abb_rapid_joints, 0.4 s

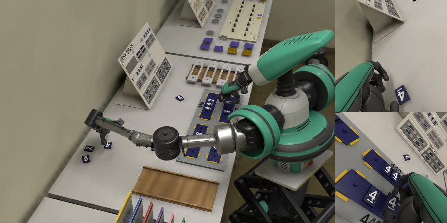R joints 91 66 -85 137 53 -69 44, 439 -137 826, 0 -14 -99, 87 50 -7, 20, tips 16 22 107, 17 70 108, 6 45 63, -10 43 56, -22 42 51. L joints 93 55 -79 43 117 -70 -67, 642 451 825, 1 1 -100, -66 75 0, 30, tips 16 -16 107, 16 -78 108, 6 -44 74, -10 -40 66, -21 -39 60. Torso joints 160. Base. Camera -510 1178 2023, 57 -54 -62, -69 -73 0
T_ROB_R: MoveAbsJ [90.8,65.6,-85.4,136.9,53.4,-69.1,44.2], vmax, fine, tool0;
T_ROB_R: g_MoveTo 20.4;
T_ROB_R: Set_thumb [16.2,22.2,106.8];
T_ROB_R: Set_index [16.7,70.2,108.4];
T_ROB_R: Set_middle [6.3,44.8,62.8];
T_ROB_R: Set_ring [-10.3,43.0,56.0];
T_ROB_R: Set_little [-22.0,42.2,50.6];
T_ROB_L: MoveAbsJ [92.9,54.5,-78.6,43.2,117.4,-70.0,-67.4], vmax, fine, tool0;
T_ROB_L: g_MoveTo 30.1;
T_ROB_L: Set_thumb [16.0,-15.9,106.9];
T_ROB_L: Set_index [15.9,-78.0,107.7];
T_ROB_L: Set_middle [6.4,-43.9,73.9];
T_ROB_L: Set_ring [-9.7,-40.1,65.7];
T_ROB_L: Set_little [-20.9,-38.7,59.7];
Set_torso [160.4];
Set_base [0.0,0.0,0.0];

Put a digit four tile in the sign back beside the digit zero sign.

T_ROB_R: MoveAbsJ [88.7,66.8,-85.8,136.9,52.7,-66.5,45.7], vmax, fine, tool0;
T_ROB_R: g_MoveTo 5.5;
T_ROB_R: Set_thumb [16.3,29.7,104.1];
T_ROB_R: Set_index [17.9,61.8,105.6];
T_ROB_R: Set_ring [-10.6,42.5,55.8];
T_ROB_R: Set_little [-21.6,42.2,50.4];
T_ROB_L: MoveAbsJ [90.0,54.9,-78.0,44.2,117.9,-67.8,-68.3], vmax, fine, tool0;
T_ROB_L: Set_thumb [16.2,-16.0,107.5];
T_ROB_L: Set_index [15.8,-78.0,107.7];
T_ROB_L: Set_middle [6.4,-43.9,74.0];
T_ROB_L: Set_ring [-9.7,-40.2,65.1];
T_ROB_L: Set_little [-20.6,-38.6,59.7];
